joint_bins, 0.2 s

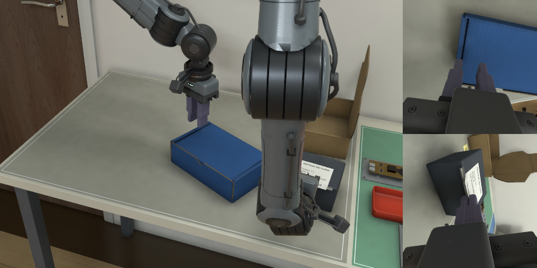R joints -18 27 -44 57 15 40 -70, 241 -201 889, 75 54 -38, 30 22 93, 0. L joints -22 24 -50 98 8 -66 62, 133 110 918, 2 1 -100, 26 -97 0, 24. Torso joints 763. Base. Camera -357 -735 1540, 42 71 -57, 87 -49 3

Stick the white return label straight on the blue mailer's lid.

120 140 128 154 128 108 128 1 128 128 128 128 128 128 128 65 128 128 128 128
